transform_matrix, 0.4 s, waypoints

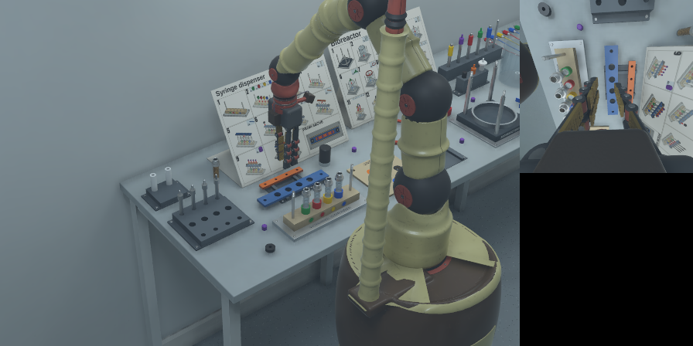R 527 26 156, -1 -2 -100, 100 4 -1, 30. Base. Camera -969 1108 1460, 67 -45 -59, -56 -83 -1
matrix: -0.042 0.999 -0.008 0.527 0.999 0.041 -0.019 0.026 -0.019 -0.008 -1.000 0.156; gripper: 0.030
base: 0.000 0.000 0.000

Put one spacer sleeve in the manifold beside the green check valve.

matrix: -0.042 0.999 0.002 0.645 0.999 0.042 -0.009 0.149 -0.009 0.001 -1.000 0.143
